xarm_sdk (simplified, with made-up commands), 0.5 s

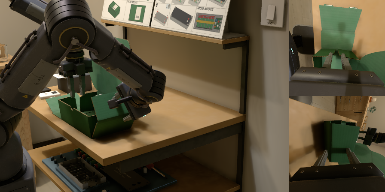R 453 -157 877, 9 85 -52, -17 53 83, 62. L 434 117 864, 0 0 -100, 100 1 0, 28. Base. Camera -160 -1176 1287, 54 79 -30, 82 -57 -3
right.set_servo_cartesian([452.8, -156.8, 876.9, 121.9, 10.9, -179.4])
right.set_gripper_position(478)
left.set_servo_cartesian([434.0, 117.4, 863.7, -179.9, 0.0, 90.4])
left.set_gripper_position(218)
base.move(0.0, 0.0, 0.0)

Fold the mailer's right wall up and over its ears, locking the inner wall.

right.set_servo_cartesian([450.6, -100.9, 867.4, 130.7, 16.9, -179.4])
right.set_gripper_position(542)
left.set_servo_cartesian([433.4, 118.1, 854.8, -179.8, -0.2, 90.5])
left.set_gripper_position(138)
base.move(0.1, 0.0, 0.0)
